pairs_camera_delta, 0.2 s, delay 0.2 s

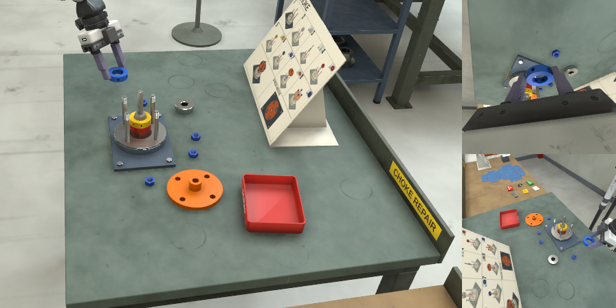R -311 -222 1481, 27 87 41, 53 -49 70, 52. Base. Camera 896, 10 -78 -62

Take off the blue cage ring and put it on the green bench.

position x=-11 y=+58 z=+54 rotation rx=+0.2 ry=+0.0 rz=-0.1 grip=-10 | base forward=+0 left=+0 turn_left=+0.0
